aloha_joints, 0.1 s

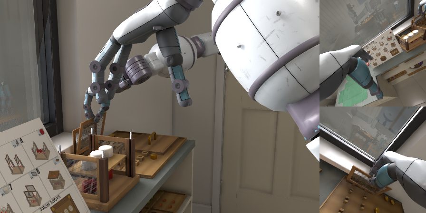R joints 131 38 -110 97 46 -57 81, 905 -121 167, 26 0 -97, 96 -3 26, 0, tips 22 48 153, 34 68 154, 9 67 154. L joints 11 79 65 121 90 -103 19, 460 546 410, 0 1 -100, -100 2 0, 119, tips 21 14 152, 30 -130 154, 6 -130 154. Torso joints 429. Base. Camera 230 1171 543, 30 -93 -23, -95 -31 0
[0.195, 1.372, 1.138, 2.104, 1.573, -1.790, 0.339, 1.00, 0.021, 0.014, 0.152, 0.030, -0.130, 0.154, 0.006, -0.130, 0.154, 2.281, 0.659, -1.918, 1.693, 0.797, -0.990, 1.406, 0.00, 0.022, 0.048, 0.153, 0.034, 0.068, 0.154, 0.009, 0.067, 0.154, 0.429, 0.000, 0.000, 0.000]

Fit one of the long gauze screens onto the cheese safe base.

[0.196, 1.373, 1.139, 2.103, 1.574, -1.791, 0.339, 1.00, 0.021, 0.014, 0.152, 0.030, -0.130, 0.154, 0.006, -0.130, 0.154, 2.349, 0.651, -1.903, 1.680, 0.906, -1.021, 1.332, 0.00, 0.023, 0.061, 0.148, 0.033, 0.063, 0.152, 0.008, 0.060, 0.151, 0.428, 0.000, 0.000, 0.000]
